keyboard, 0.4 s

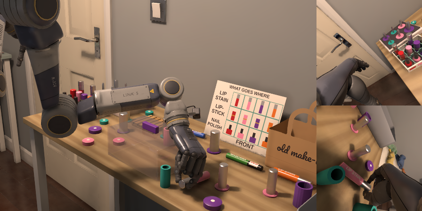R 75 507 863, -26 93 -25, 70 0 -72, 9, tips 15 31 124, 15 66 125, 6 44 73, -10 40 65, -22 40 58. L -492 347 1492, 0 100 0, -70 0 -72, 96, tips 15 12 123, 21 -106 124, 4 -106 125, -13 -107 122, -28 -104 102. Base. Camera 539, 1 33 94, 100 -2 0

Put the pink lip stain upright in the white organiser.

R> d4 r59 w4 i8 l9 x1
